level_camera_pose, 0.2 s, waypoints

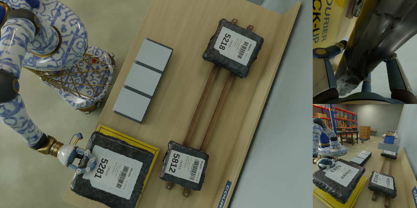R -238 969 -127, 92 0 -39, 0 -100 0, 37, tips 0 -53 146, 6 12 141, -4 12 140. Base. Camera 1962, 1 99 12, 100 -1 0
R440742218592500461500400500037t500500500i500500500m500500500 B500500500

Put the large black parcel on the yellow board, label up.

R440751219592498461498400501022t500539490i484480484m516481483
